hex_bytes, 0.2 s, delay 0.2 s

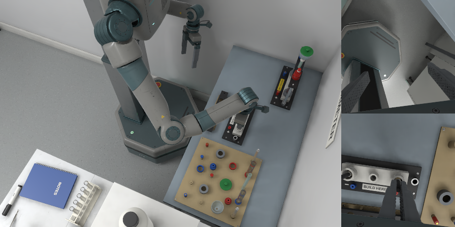R 239 1459 660, 1 100 0, -41 0 -91, 8. L 6 1472 1059, -13 92 -36, 38 -29 -88, 128. Base. Camera 2309, -5 89 45, 100 6 0

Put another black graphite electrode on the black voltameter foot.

800800800800800800CB4800800800800800800000800800800
